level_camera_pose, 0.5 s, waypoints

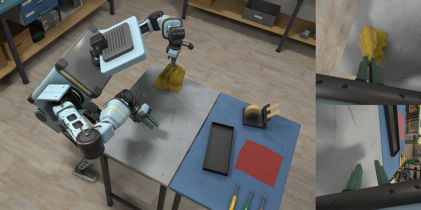R 52 1163 890, 73 64 -25, 60 -77 -21, 30. L 154 1093 1281, 1 100 -1, -31 0 -95, 6. Base. Camera 2061, 5 75 66, 100 -6 0
R513791473573564475560423479030 L538773570501600499469500405006 B500500500

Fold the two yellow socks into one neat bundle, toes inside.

L540780576501600500469500405008
